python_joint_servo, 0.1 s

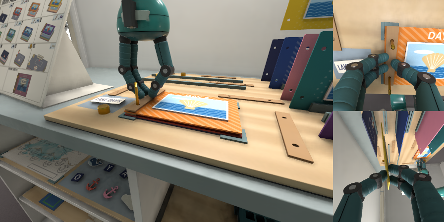R joints 127 70 -79 32 -41 103 11, 640 -336 1051, 9 70 -71, -99 13 1, 0, tips 0 -8 144, 12 7 146, -12 5 145. L joints 123 65 -87 122 -82 79 -16, 428 120 821, -1 0 -100, -15 -99 0, 3, tips 0 13 145, 12 -7 147, -12 -7 147. Torso joints 343. Base. Head 13 25. Camera 180 21 897, 88 21 -42, 23 -97 0
right.servo_j([2.212, 1.225, -1.377, 0.562, -0.718, 1.799, 0.188])
right.gripper.move(0.000)
right.move_thumb(0.000, -0.008, 0.144)
right.move_index(0.012, 0.007, 0.146)
right.move_middle(-0.012, 0.005, 0.145)
left.servo_j([2.147, 1.141, -1.524, 2.132, -1.435, 1.371, -0.283])
left.gripper.move(0.003)
left.move_thumb(0.000, 0.013, 0.145)
left.move_index(0.012, -0.007, 0.147)
left.move_middle(-0.012, -0.007, 0.147)
torso.move(0.343)
base.move(0.000, 0.000, 0.000)
head.move(0.232, 0.434)

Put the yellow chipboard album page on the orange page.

right.servo_j([2.209, 1.233, -1.376, 0.598, -0.710, 1.796, 0.226])
right.move_thumb(0.000, 0.015, 0.131)
right.move_index(0.012, -0.016, 0.133)
right.move_middle(-0.012, -0.011, 0.137)
left.servo_j([2.147, 1.142, -1.523, 2.132, -1.435, 1.370, -0.283])
left.gripper.move(0.002)
left.move_thumb(0.000, 0.014, 0.146)
left.move_index(0.012, -0.010, 0.148)
left.move_middle(-0.012, -0.009, 0.148)
